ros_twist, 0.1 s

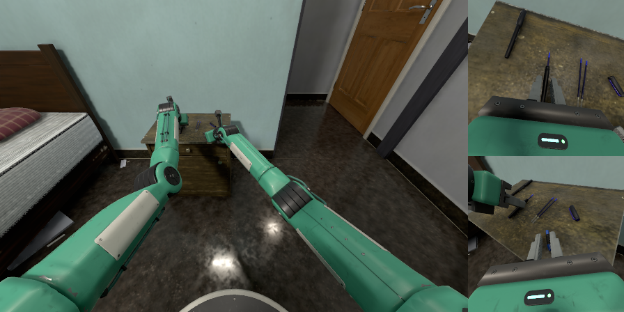R 885 145 509, 70 56 -44, 62 -78 0, 17. L 953 299 512, 67 6 -74, 9 -100 1, 19. Camera 140 2 986, 76 1 -65, 1 -100 0

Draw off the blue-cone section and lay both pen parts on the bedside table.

right_twist: {linear: {x: -0.012, y: -0.010, z: 0.073}, angular: {x: 0.00, y: 0.00, z: 0.00}}
right_gripper: {position: 0.017}
left_twist: {linear: {x: -0.009, y: 0.002, z: 0.082}, angular: {x: 0.00, y: 0.00, z: 0.00}}
left_gripper: {position: 0.019}
